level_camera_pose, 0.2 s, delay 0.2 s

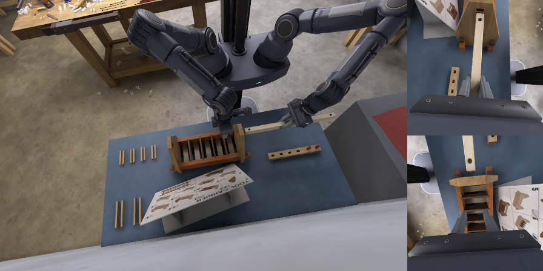R 11 728 352, 0 100 0, 14 0 -99, 38. L 271 770 390, -50 87 -7, -15 0 99, 20. Base. Camera 947, -9 90 42, 99 10 0
R503682338500600500514500401038 L568692348450587493485500599020 B500500500

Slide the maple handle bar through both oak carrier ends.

R502682338500600500514500401038 L563692347451587493485499599000
